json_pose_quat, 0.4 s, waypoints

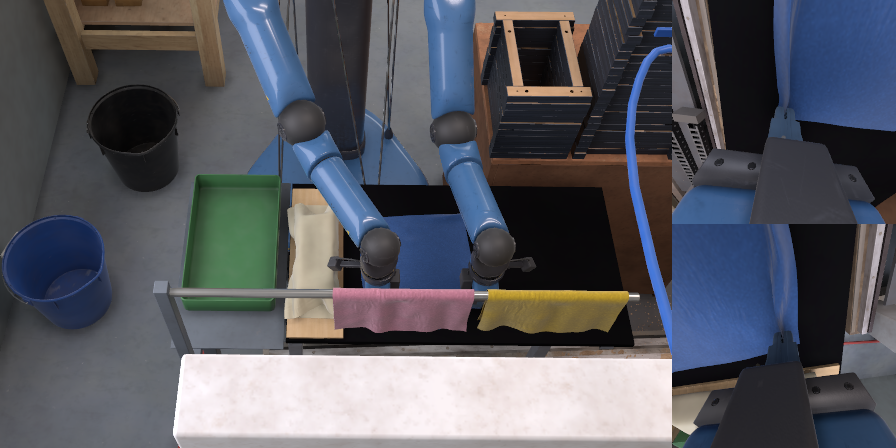R 605 81 18, 1 0 -100, 100 0 1, 2. L 603 299 18, 1 0 -100, -100 1 -1, 2. Base. Camera 1361 -18 1542, -53 1 -85, 0 100 1
{"right": {"position": [0.605, 0.081, 0.018], "rotation": [0.004, 0.708, 0.706, 0.006], "gripper": 0.002}, "left": {"position": [0.603, 0.299, 0.018], "rotation": [0.004, -0.705, 0.709, -0.004], "gripper": 0.002}, "base": [0.000, 0.000, 0.000]}

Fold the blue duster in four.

{"right": {"position": [0.594, 0.080, 0.051], "rotation": [0.020, 0.707, 0.706, 0.020], "gripper": 0.000}, "left": {"position": [0.589, 0.298, 0.053], "rotation": [0.021, -0.708, 0.706, -0.020], "gripper": 0.000}}
